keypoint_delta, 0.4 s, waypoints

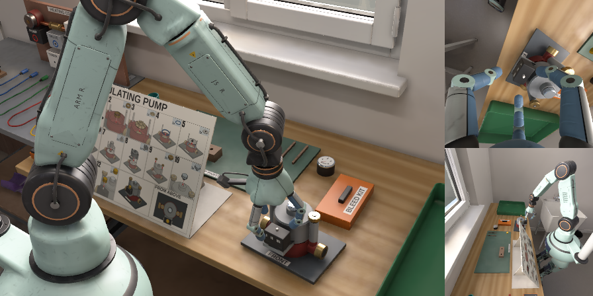R 51 793 807, 6 100 7, 63 -9 77, 66, tips 0 -41 146, 36 21 147, -36 20 147. Base. Camera 936, -4 59 80, 100 7 0

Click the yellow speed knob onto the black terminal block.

R518456538523498526480504473t500520497i479488494m521488494 B500500500
